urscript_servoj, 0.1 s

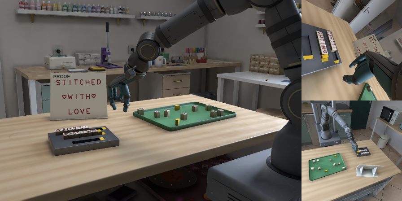R joints -19 18 13 104 -32 24 32, 498 244 86, 4 -6 -100, 93 38 1, 16, tips 12 19 105, 13 60 106, 5 36 62. Torso joints 447. Base. Camera -278 638 307, 82 -53 -22, -54 -84 1
servoj([-0.3391, 0.3164, 0.2307, 1.8127, -0.5512, 0.4244, 0.5591])
rq_move(204)
set_thumb([0.012, 0.019, 0.105])
set_index([0.013, 0.060, 0.106])
set_middle([0.005, 0.036, 0.062])
set_torso([0.447])
set_base([0.000, 0.000, 0.0000])

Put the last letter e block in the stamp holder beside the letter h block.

servoj([0.1993, 0.3302, 0.6265, 1.8384, -0.1420, 0.3806, -0.3114])
rq_move(203)
set_index([0.013, 0.059, 0.106])
set_middle([0.005, 0.036, 0.063])
